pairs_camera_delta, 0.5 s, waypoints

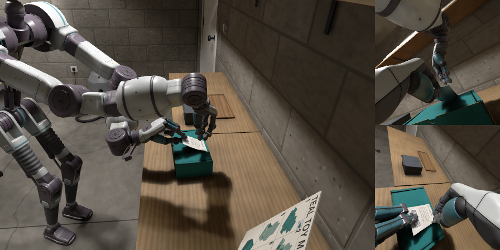R 56 39 1023, -11 87 48, 65 -30 70, 0, tips 21 50 153, 30 65 155, 6 64 154. L -23 52 1049, 87 33 36, -44 85 29, 0, tips 22 -50 153, 25 -67 155, 9 -56 81. Base. Camera 1568, 1 -86 -51

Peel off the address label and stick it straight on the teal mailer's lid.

R: position x=-11 y=+17 z=+39 rotation rx=+0.1 ry=-0.1 rz=+0.1 grip=+1 thumb thumb_x=+0 thumb_y=+2 thumb_z=-1 index index_x=+0 index_y=-2 index_z=-1 middle middle_x=+0 middle_y=+0 middle_z=-1 | L: position x=-10 y=+17 z=+7 rotation rx=+0.0 ry=+0.1 rz=+0.0 thumb thumb_x=+1 thumb_y=-4 thumb_z=-1 index index_x=+0 index_y=+4 index_z=-1 middle middle_x=+0 middle_y=+0 middle_z=+0 | base forward=+0 left=+0 turn_left=+0.0
